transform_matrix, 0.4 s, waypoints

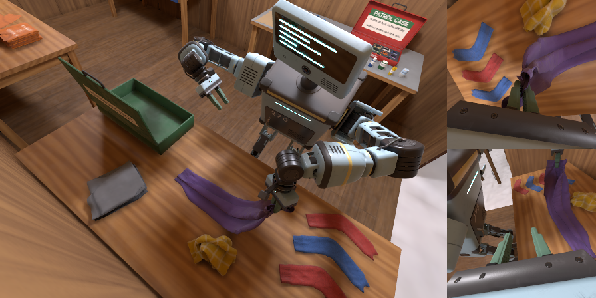R 317 -264 309, 0 82 -57, 100 0 0, 40. L 560 141 249, 14 20 -97, -53 -81 -25, 7. Base. Camera 923 78 941, -53 -26 -81, -57 81 11
right matrix: 0.001 1.000 0.004 0.317 0.571 -0.004 0.821 -0.264 0.821 0.001 -0.571 0.309; gripper: 0.040
left matrix: 0.834 -0.533 0.142 0.560 -0.551 -0.809 0.203 0.141 0.007 -0.247 -0.969 0.249; gripper: 0.007
base: 0.000 0.000 0.000

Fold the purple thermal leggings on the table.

right matrix: 0.001 1.000 0.004 0.318 0.571 -0.004 0.821 -0.263 0.821 0.002 -0.571 0.310
left matrix: 0.784 -0.586 0.203 0.552 -0.620 -0.744 0.248 0.135 0.006 -0.320 -0.947 0.289; gripper: 0.006
